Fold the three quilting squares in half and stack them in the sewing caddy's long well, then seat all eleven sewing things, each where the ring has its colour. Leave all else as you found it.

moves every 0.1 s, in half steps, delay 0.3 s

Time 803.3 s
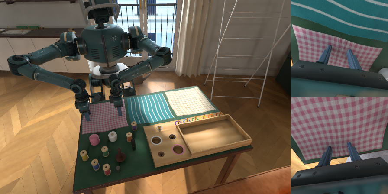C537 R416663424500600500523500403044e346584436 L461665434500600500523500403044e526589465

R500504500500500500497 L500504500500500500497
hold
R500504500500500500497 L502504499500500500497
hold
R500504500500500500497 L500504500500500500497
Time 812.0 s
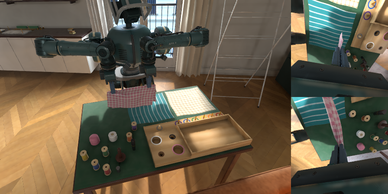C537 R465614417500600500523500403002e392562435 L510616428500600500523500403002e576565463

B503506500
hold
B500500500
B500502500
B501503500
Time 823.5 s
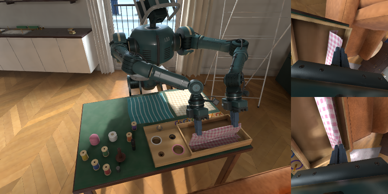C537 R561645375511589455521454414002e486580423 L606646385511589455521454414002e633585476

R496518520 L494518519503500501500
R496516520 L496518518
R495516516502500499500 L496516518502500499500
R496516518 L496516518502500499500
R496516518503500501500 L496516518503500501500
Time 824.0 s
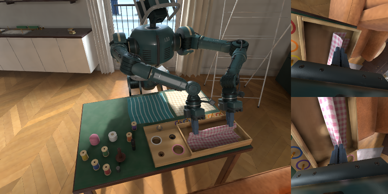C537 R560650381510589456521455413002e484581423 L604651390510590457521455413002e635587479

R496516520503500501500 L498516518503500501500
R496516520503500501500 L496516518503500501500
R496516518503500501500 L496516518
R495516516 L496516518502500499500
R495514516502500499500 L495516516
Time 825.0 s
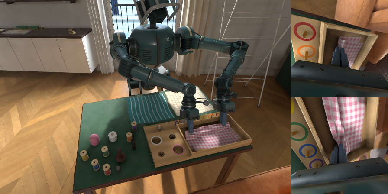C537 R557658390510591460521459411002e482583422 L602659400509591460522459411002e637590482

hold
L500500500500500500514
hold
hold
hold
hold
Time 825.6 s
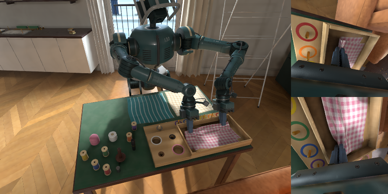C537 R557659390509591461522459411002e482583422 L602660400509591460522459411016e637590483

hold
L500498500502500499500e499488496
L500494500504500501500e498486494
L501488502509500501500e496492493
L501486504514500504500
L499484503516500503500
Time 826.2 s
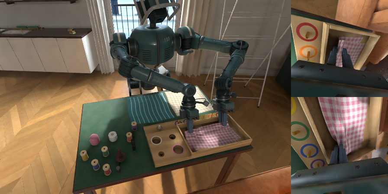C537 R557659390509591461522459411002e482583422 L602659400509592463522461410016e637588482

L498484501516500503500
L499486498516500503500
R501500502 L501490496516500503500
L501494491516500505500
R500500500 L504498488516500505500
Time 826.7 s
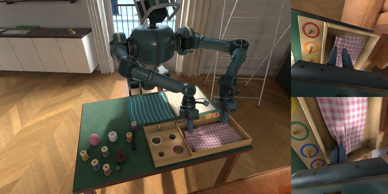C537 R557659390509591460522459411002e482583422 L602655400506597476523476406016e635586478

L504502486516500503500
L503502484516500503500
L503502484516500503500
L504502488514500504500
L503502490511500502500
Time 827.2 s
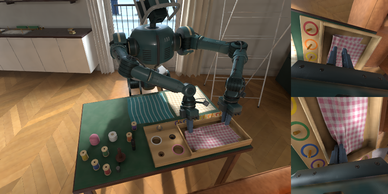C537 R557659390509591460522459411002e482583422 L603654397503600490524490403016e629586471

L502500493507500502500
L499500496504500501500
L499500498
hold
hold
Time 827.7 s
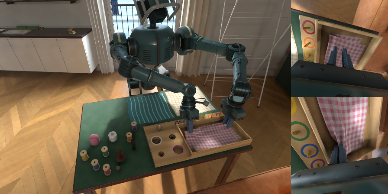C537 R557659390509591461522459411002e482583422 L603654395500600500524500403016e624588466

hold
L502506499
L502512499
L501520497
L501524497
L499524498
L499520498e497504499
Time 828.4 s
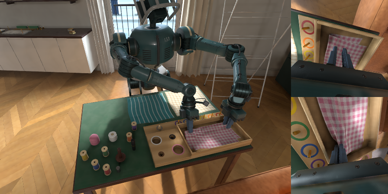C537 R557659390509591461522459411002e482583422 L603656395500600500524500403016e624589466

L499516498e497502499
L502510499e497500497
L502506499e497498499
L500506500e501506502
L498508501e499504498
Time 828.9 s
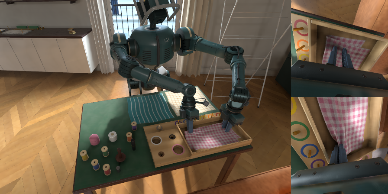C537 R557659390509591461522459411002e482583422 L603662394500600500524500403016e623590465

Le500502500
hold
L500506500
hold
hold
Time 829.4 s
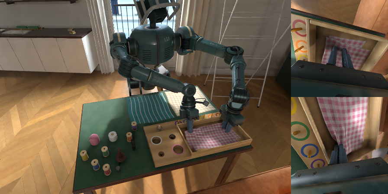C537 R557659390509591460522459411002e482583422 L604662394501600500524500403016e623591465

hold
L499504503
hold
L499502503
L500502506
L500502506
L500502506
L501502508
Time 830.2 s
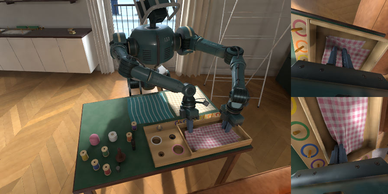C537 R557659390509591461522459411002e482583422 L603662394501600500524500403016e623591465

L501502508
L500502506
L498502507
hold
L501502504
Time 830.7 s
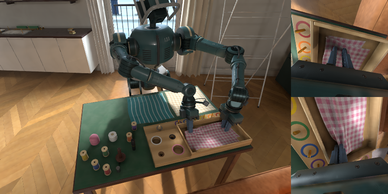C537 R557659390509591461522459411002e482583422 L604662396500600500524500403016e624591466

hold
L501502502
hold
hold
L500496500
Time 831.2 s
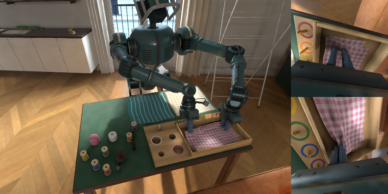C537 R557659390509591461522459411002e482583422 L603662397500600500524500403016e625590467

L500490500
L500484500
L500484500
hold
hold
hold
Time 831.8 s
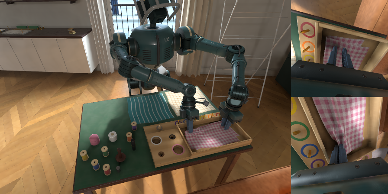C537 R557659390509591461522459411002e482583422 L603660397500600500524500403016e625589467

L501500497501496502540
L503498497501490502540
L507498496500484500536
L511498494500478500500
L511500494503476501500
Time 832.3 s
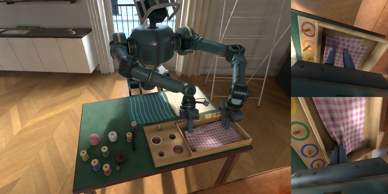C537 R557659390509591461522459411002e482583422 L604659397500600500527501404031e625589467

L511500494503478501500
L511500494500478500500
L511498494500476500500
L511498494502476499500e494494494
L511500494503478501500e493492492
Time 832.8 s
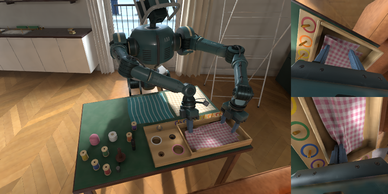C537 R557659390509591461522459411002e482583422 L607659395499600501547501412058e625590467

L507504496500484500500e496498495
L505506496500492500500
L501504497500496500500
L500506500
L500506500
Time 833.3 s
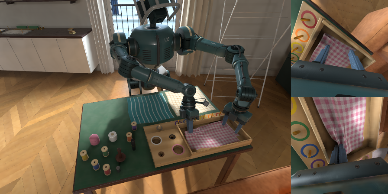C537 R557659390509591461522459411002e482583422 L609659394499600502562502421058e623589465

hold
L500502500
hold
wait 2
L500502500
L500504500
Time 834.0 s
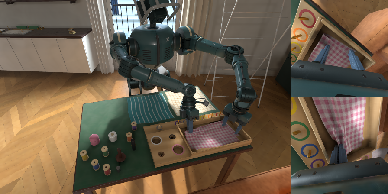C537 R557659390509591461522459411002e482583422 L609661394499600502562502422058e623590465

L500508500
L501508502
L501508502
L502506499
L500508500
hold
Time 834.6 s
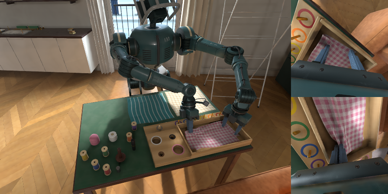C537 R557659390509591461522459411002e482583422 L609662394499600502562502422058e623591465

L501508502
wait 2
L500508500503502501511
L500508500503504501500
L500508500503508501500
L503508501502508499500
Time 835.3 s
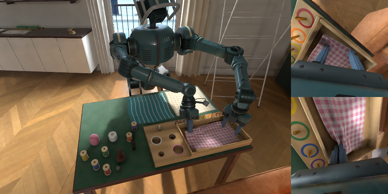C537 R557659390509591460522459411002e482583422 L609662394499600501562502421060e623591465

L501508502500508500500
L500508500501508502500
L500508500503506501500
L498508501503504501500
hold
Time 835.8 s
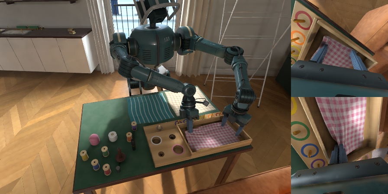C537 R557659390509591460522459411002e482583422 L609662394499600501557501418069e623591465

hold
L498502501
L498496501
L498490501
L500486500
hold
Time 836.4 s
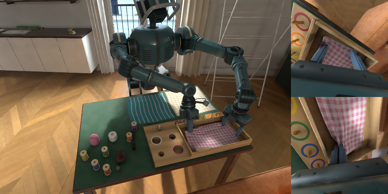C537 R557659390509591461522459411002e482583422 L609662394499600501555502416069e623591465

L500498500
hold
hold
L502500499500502500495
L506500498500504500500
L508502497500506500495
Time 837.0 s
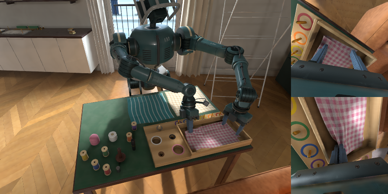C537 R557659390509591461522459411002e482583422 L609660394499600502555502416069e623590465

L509502497500506500500
L508502497499506498497
L503504497
L501506497
L502508499
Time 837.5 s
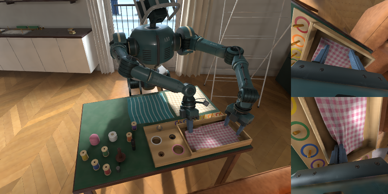C537 R557659390509591461522459411002e482583422 L611660393499600502550502413057e623591465

L500508500
L500506500
L500506500
L500506500
L500508500
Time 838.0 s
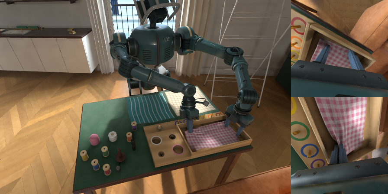C537 R557659390509591461522459411002e482583422 L611662393499600502550502413057e622592465

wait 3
L501508502500500500500
hold
hold
L501508502500502500512
hold
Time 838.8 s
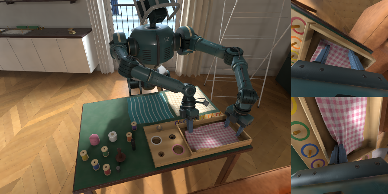C537 R557659390509591460522459411002e482583422 L611662393500600501550501413057e623592465

L499508504500504500500
L498508507
L500508506500504500500
L500508506500504500500
hold
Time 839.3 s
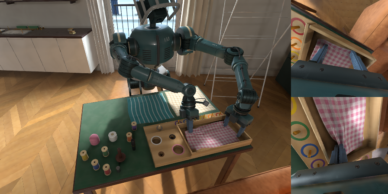C537 R557659390509591460522459411002e482583422 L611662393499600500548501412068e623592465

L501508504502502499500
hold
hold
L501504504
L501500504
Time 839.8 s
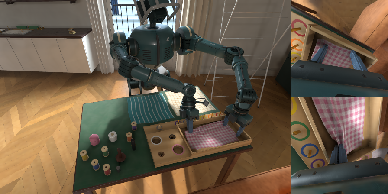C537 R557659390509591460522459411002e482583422 L611662394499600501546501411068e623592466

L503492501
L503484501
L500482500
L496482499500502500500
L492480501500508500500
Re500500500 L490478501498516501500e503482501
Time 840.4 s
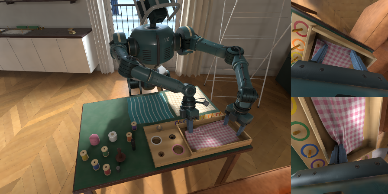C537 R557659390509591461522459411002e482583422 L611660394500600501546501411069e624590466

L487476500497520499500
L485478501499520498500
L487482500500518500500
L489484499500516500500
L492488501500512500500
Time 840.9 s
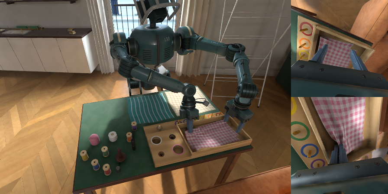C537 R557659390509591460522459411002e482583422 L608654394500600500533500406069e624587466

L494492500500508500500
hold
L498498501
hold
hold
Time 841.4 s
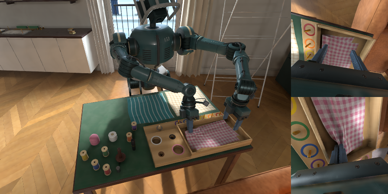C537 R557659390509591461522459411002e482583422 L606651394500600500523500403069e624586466

L503502501500494500494
L505504503500488500500
L508506504501484502500
L510508503503478501500
L512508504502476499500
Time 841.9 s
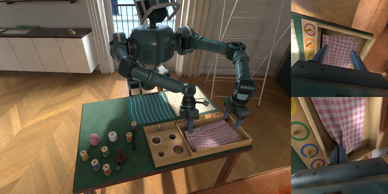C537 R557659390509591461522459411002e482583422 L607651394500600500528500404063e625586467

L510508505500476500500
L510508505501476502500
L510508503503478501500
L505512503502486499500
L501518502500494500500
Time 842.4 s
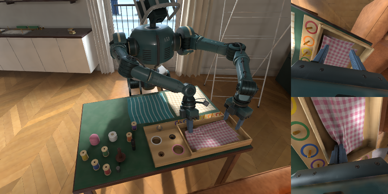C537 R557659390509591461522459411002e482583422 L609653396499600501548501412063e626587468

L500520500
L502520499
L500518500
L500516500
L500512500e499496496
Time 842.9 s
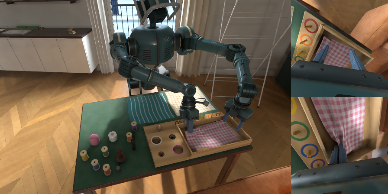C537 R557659390509591461522459411002e482583422 L610657396499600502554502416063e626589468

Re500498500 L500512500e499498496
L499508498
L500510500
L500512500
L500508500
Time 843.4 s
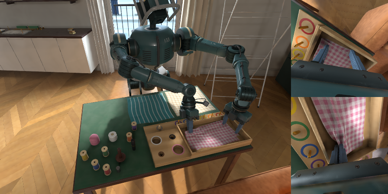C537 R557658390509591460522459411002e482583422 L610661396499600502554502416063e625590467

L501508502
hold
hold
L502508499500502500513
hold
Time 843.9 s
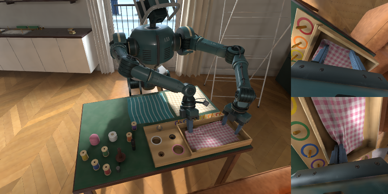C537 R557659390509591460522459411002e482583422 L610662396499600501554501416063e625591467

L501508497503504501500
L501508497503508501500
L501508496500508500500
L499508496500508500500
L499508498
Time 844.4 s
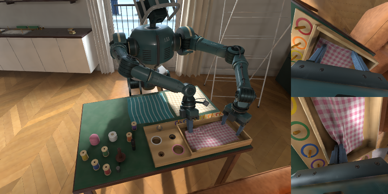C537 R557659391509591460522459411002e482583422 L610662395499600501552501414075e625591467

L499508498503504501500
hold
hold
hold
L500508500
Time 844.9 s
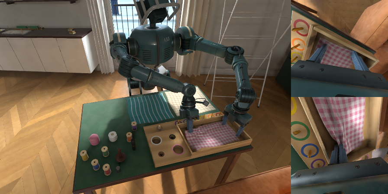C537 R557659391509591460522459411002e482583422 L610662394499600501547501412075e624591466

L501508497
L501508496500500500500
L500508494
L502506493
L502506493
L500506494
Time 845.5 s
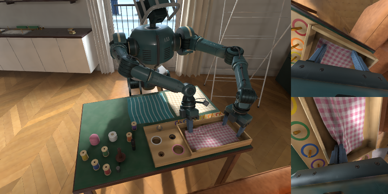C537 R557659390509591460522459411002e482583422 L611662394500600501547501412075e623591465

L500506494
hold
L501506497
hold
hold
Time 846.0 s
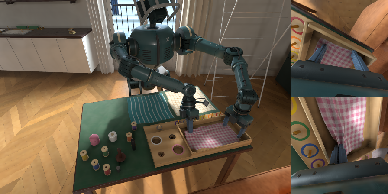C537 R557659390509591460522459411002e482583422 L611662392500600501547501412075e622592464

L500506500
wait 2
L500498500
L500492500
L500486500
L500484500
L500490500
hold
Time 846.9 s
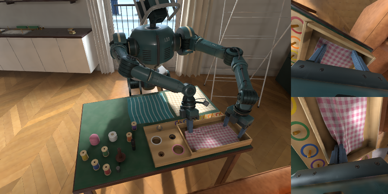C537 R557659390509591461522459411002e482583422 L611661392500600501547501412076e622591464

hold
L497492499500500500495
L497484499
L496476499500502500495
L496470499500500500500
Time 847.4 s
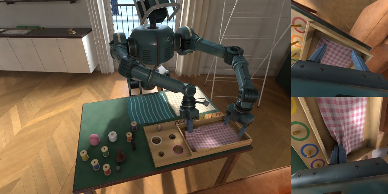C537 R557659390509591461522459411002e482583422 L611659392500600501547501412074e622590464

L494472496498494501495
L495480491498488501500
L497490491498480501495
L497496491498472501500e496492499
L497498492496466501495e499494498
